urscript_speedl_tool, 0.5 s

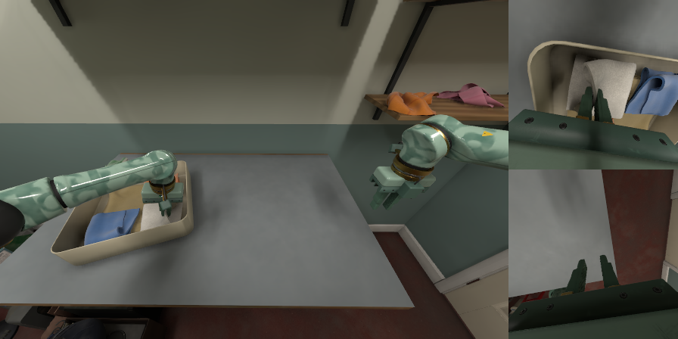R 356 380 300, 0 100 0, 100 0 -1, 26. L -307 494 358, -23 97 -6, -95 -23 -23, 6. Base. Head 0 40. Camera 558, 0 64 77, 100 0 0

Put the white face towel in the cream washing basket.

speedl(in_tool([0.000, 0.000, 0.000, 0.00, 0.00, 0.00]), a=5) # right
rq_move(195) # right
speedl(in_tool([0.000, 0.000, 0.001, 0.00, 0.00, 0.00]), a=5) # left
rq_move(199) # left
set_base([0.000, 0.000, 0.000])
set_head([0.00, 0.00])
